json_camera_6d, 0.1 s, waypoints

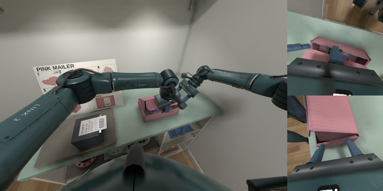R 204 23 599, -59 70 41, -28 -65 71, 70. L 125 78 516, 15 66 73, -94 33 -11, 0. Base. Camera 494, 0 -74 -68
{"right": {"position": [0.204, 0.023, 0.599], "rotation": [-0.757, -0.304, -0.579, -0.281, -0.648, 0.708], "gripper": 0.070}, "left": {"position": [0.125, 0.078, 0.516], "rotation": [0.311, 0.671, -0.673, -0.938, 0.330, -0.106], "gripper": 0.000}, "base": [0.000, 0.000, 0.000]}

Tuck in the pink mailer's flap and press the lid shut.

{"right": {"position": [0.204, 0.032, 0.604], "rotation": [-0.764, -0.291, -0.576, -0.284, -0.650, 0.705], "gripper": 0.070}, "left": {"position": [0.120, 0.078, 0.530], "rotation": [0.316, 0.673, -0.669, -0.937, 0.331, -0.109], "gripper": 0.003}, "base": [0.000, 0.000, 0.000]}
